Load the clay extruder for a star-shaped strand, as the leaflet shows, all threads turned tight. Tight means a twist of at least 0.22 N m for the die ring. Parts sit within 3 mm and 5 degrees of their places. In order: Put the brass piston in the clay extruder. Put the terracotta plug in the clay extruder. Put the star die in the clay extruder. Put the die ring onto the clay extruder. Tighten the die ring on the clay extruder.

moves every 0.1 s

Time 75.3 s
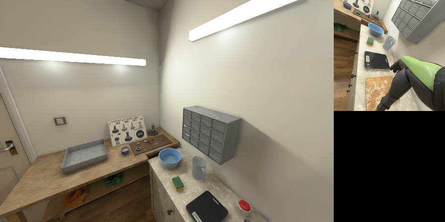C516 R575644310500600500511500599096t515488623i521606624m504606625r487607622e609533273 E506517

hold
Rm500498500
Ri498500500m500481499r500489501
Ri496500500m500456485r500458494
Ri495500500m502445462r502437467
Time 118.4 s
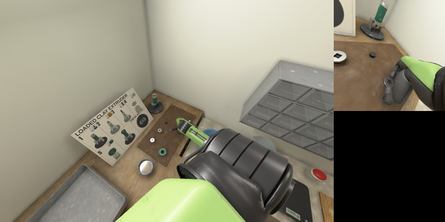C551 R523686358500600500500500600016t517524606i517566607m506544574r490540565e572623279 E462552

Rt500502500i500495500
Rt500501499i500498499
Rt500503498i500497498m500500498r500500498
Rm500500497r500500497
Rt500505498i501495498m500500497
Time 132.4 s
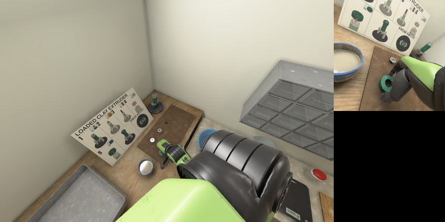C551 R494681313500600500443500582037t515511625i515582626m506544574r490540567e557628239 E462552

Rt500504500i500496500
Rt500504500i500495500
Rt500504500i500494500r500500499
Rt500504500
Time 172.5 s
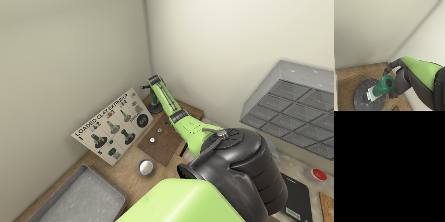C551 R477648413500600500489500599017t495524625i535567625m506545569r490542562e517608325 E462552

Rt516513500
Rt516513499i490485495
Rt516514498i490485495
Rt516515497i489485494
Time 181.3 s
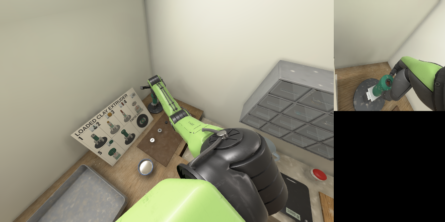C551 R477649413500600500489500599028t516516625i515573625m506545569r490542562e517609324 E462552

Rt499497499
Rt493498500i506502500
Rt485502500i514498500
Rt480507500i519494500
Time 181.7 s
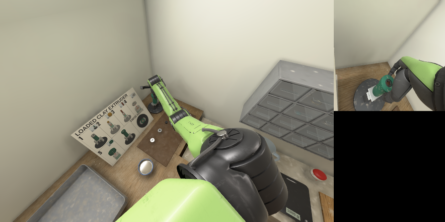C551 R477649413500600500489500599033t509513624i521576625m506545569r490542562e517608324 E462552

Rt483509500i516492500
Rt494511500i507490499
Rt506516500i496486498
Rt513519500i490482496
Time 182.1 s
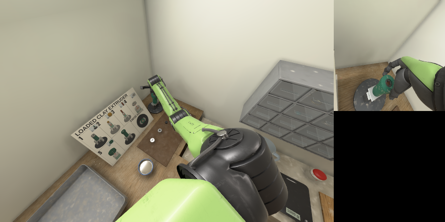C551 R477649413500600500489500599017t494524624i536567625m506545569r490542562e517608325 E462552

Rt516513500
Rt516512500i490485496
Rt516512499i490485495
Rt516513498i489485494
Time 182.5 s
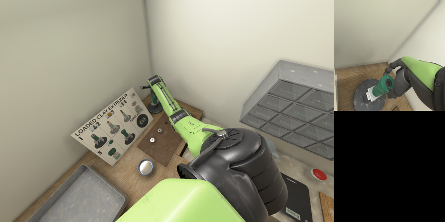C551 R477649413499600500489500599018t499523625i532567626m506545569r490542562e517609324 E462552

Rt516514497i489485494
Rt517516497i490485495
Rt517517496i491484495
Rt517518496i492483495
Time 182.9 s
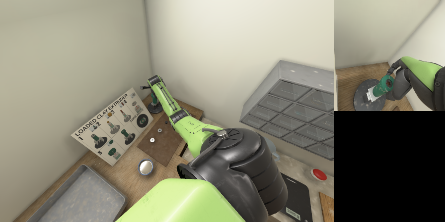C551 R477649413499600500489500599024t504519624i523571625m506545569r490542562e517609324 E462552

Rt517519496
Rt510499500i494502500
Rt510497500i497504500
Rt508497500i498506500
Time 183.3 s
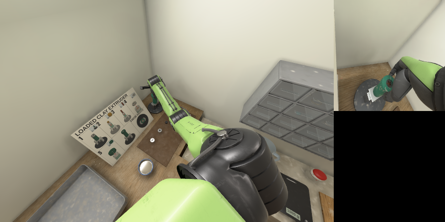C551 R477649413500600500488500599029t510515624i516574625m506545569r490542562e517609324 E462552

R502500500t499498500i503503500
Rt489500500i511500500
Rt482505500i518495500
Rt481509500i518492500
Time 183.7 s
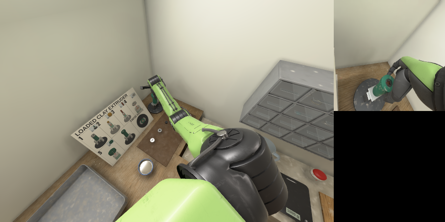C551 R477649413500600500489500599031t505514624i526576625m506545569r490542562e517609324 E462552

Rt489510500i510491499
Rt501514500i500487498
Rt511518500i492483497
Rt513518499i490482496
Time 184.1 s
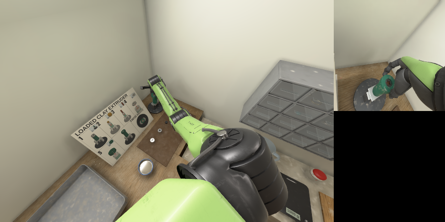C551 R477649413500600500489500599015t495525624i535566625m506545569r490542562e517609324 E462552

Rt515512500i490485496
Rt516512500i490485495
Rt517512499i489485495
Rt518512498i489485494
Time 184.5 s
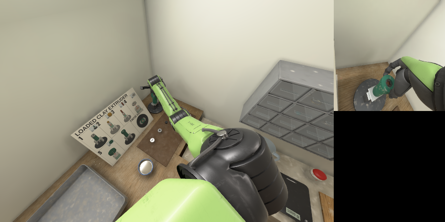C551 R477649413499600500489500599017t496524624i532567625m506545569r490542562e517609324 E462552

Rt520513498i488486495
Rt522514498i489485495
Rt523515498i490485495
Rt522516497i494484495
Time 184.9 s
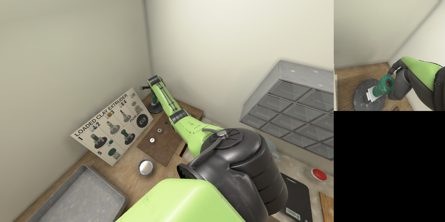C551 R477649413499600500488500599021t499522623i521570625m506545569r490542562e516608324 E462552

Ri496483495
Rt516511499i498488497
Rt509498501i499501500
Rt507490501i499508501
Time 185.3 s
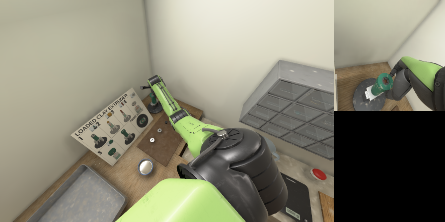C551 R477649413500600500489500599020t508522623i515570625m506545569r490542562e516608325 E462552

hold
hold
hold
hold
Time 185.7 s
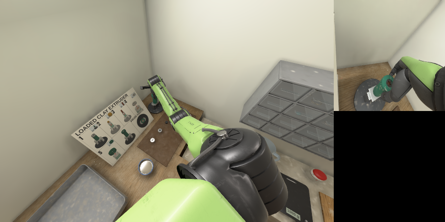C551 R477649413500600500489500599033t515513624i514577626m506545569r490542562e517609325 E462552

hold
Rt500501500i501501500m500499502r500499501
R500500500i501502500m500499505r500498504
hold
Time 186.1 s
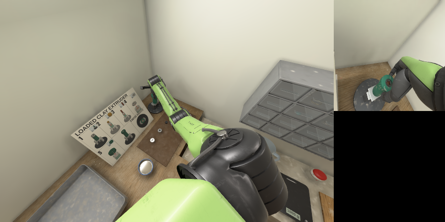C551 R477649413500600500489500599033t515513624i515578626m506544572r490541563e517609324 E462552

R500495500t500494500i500508500
R500486500t500493500i500508500
R501478499501503501500
R502476497500507504500
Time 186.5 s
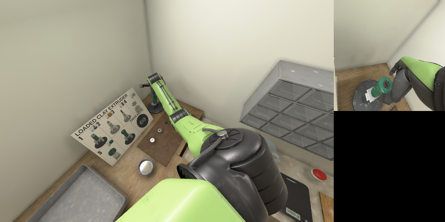C551 R477645413500600500490500599042t515508624i515586626m506544574r490540566e517608325 E462552

R503480495500510506500
R504484493500512508500
R504488491501513509500
R505492490502513510500
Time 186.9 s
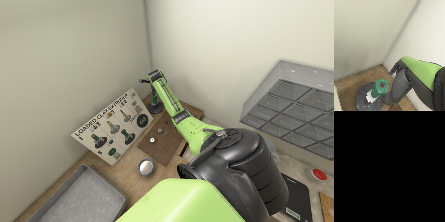C551 R478636410488599502508498600044t515507624i515587626m506544574r490540566e521610324 E462552

R505494489504512511500
R505496488506510511500
R506496486506509511500
R507496482504510512500
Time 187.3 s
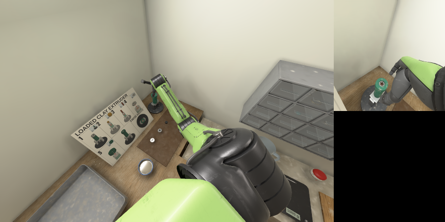C551 R480634405473595513524494597044t515507624i515587626m506544574r490540566e528616318 E462552

R508496479503511512500
R508496478502510512500
R508495478502510512500
R508496478502509512500
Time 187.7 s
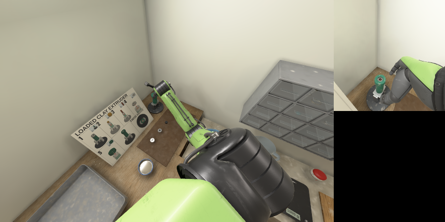C551 R483632396459588522540495592044t515507624i515587626m506544574r490540566e538621311 E462552

R508496480502508510500
R507497483501506508500
R504498487500504506500
hold
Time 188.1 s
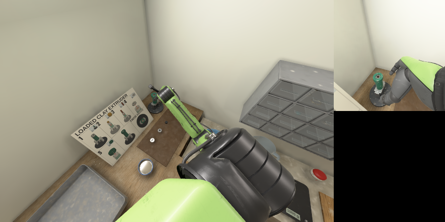C551 R486630389451582528549499587044t515507624i515587626m506544574r490540566e545623306 E462552

hold
hold
R500500500500500500500
hold
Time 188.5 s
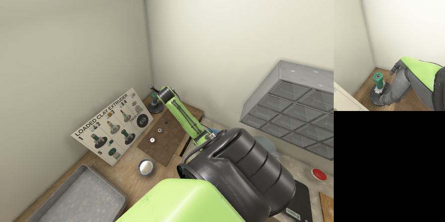C551 R486630389450582529549500587044t515507624i515587626m506544574r490540566e545623305 E462552

hold
hold
hold
hold
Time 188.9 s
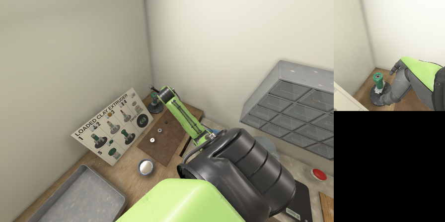C551 R486630389450582529549500587044t515507624i515587626m506544574r490540566e545623305 E462552

hold
hold
hold
hold
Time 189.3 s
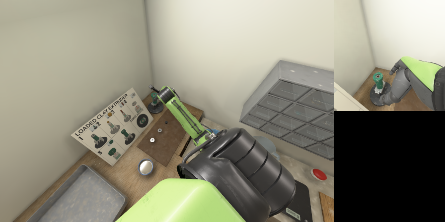C551 R486630389450582529549500587044t515507624i515587626m506544574r490540566e545623305 E462552

done
